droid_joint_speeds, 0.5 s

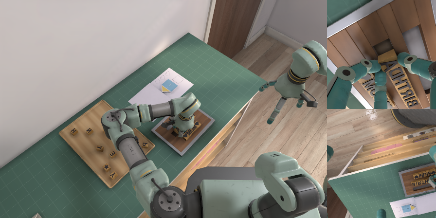R joints 111 40 -82 110 -115 131 116, 423 -181 306, 0 0 -100, 0 100 0, 142, tips 0 -82 147, 71 41 147, -71 41 147. L joints 75 36 -84 114 -145 115 90, 451 152 37, 5 5 -100, 62 78 7, 19, tips 0 34 147, 8 -5 147, -7 -5 147. Torso joints 380. Base. Camera -81 235 1046, 54 0 -84, 1 -100 1

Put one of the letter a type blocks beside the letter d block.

[0.00, 0.00, 0.00, 0.00, 0.00, 0.00, 0.00, 0.00, 0.000, 0.000, 0.000, 0.000, 0.000, 0.000, 0.000, 0.000, 0.000, -0.03, -0.01, 0.01, -0.05, 0.02, -0.03, -0.02, 0.97, 0.000, 0.000, 0.000, 0.000, 0.000, 0.000, 0.000, 0.000, 0.000, 0.000, 0.000, 0.000, 0.000]
